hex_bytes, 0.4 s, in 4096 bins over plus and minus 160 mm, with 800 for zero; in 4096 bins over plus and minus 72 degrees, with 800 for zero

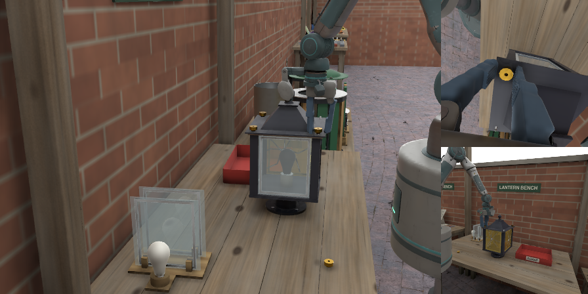R 277 378 1431, 0 100 0, -95 0 30, 32. Base. Camera 684, 0 29 96, 100 1 0

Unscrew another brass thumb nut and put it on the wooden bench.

76B7BE8017F7802D96A3D800800800
